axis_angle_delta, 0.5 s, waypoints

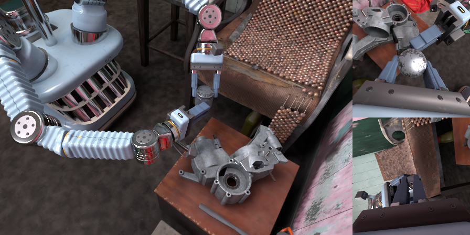R 716 25 439, 24 96 -12, -7 -11 -99, 14. L 691 74 454, 35 -54 -76, -83 -56 2, 57. Camera 889 -380 997, -33 48 -81, 82 57 0

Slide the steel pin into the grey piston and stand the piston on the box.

right position: 0.1 0.0 0.1; rotation: -0.43 0.00 0.90 3.0; gripper: 0.0
left position: 0.0 -0.2 0.0; rotation: -0.91 -0.35 -0.21 0.4; gripper: 4.4
